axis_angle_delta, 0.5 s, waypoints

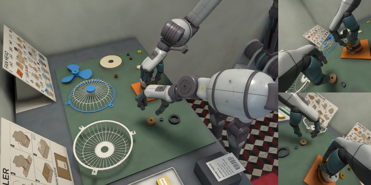R 557 -77 106, -1 2 -100, 100 7 -1, 6, tips 21 37 153, 24 74 154, 9 54 90. L 632 72 103, 14 -15 -98, -65 73 -21, 44, tips 21 -26 153, 34 -90 154, 9 -90 154. Base. Camera 943 701 844, -28 -68 -68, -92 40 -2

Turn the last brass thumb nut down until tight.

right position: 0.0 0.1 0.1; rotation: -0.03 0.00 -1.00 25.8; gripper: 0.0; thumb: 0.4 2.4 -0.7; index: 0.3 -2.0 -0.7; middle: 0.0 0.0 -0.8
left position: 0.0 0.0 0.0; gripper: 4.4; thumb: 0.0 0.0 0.0; middle: 0.0 0.0 0.0
base: 0.0 0.0 0.0
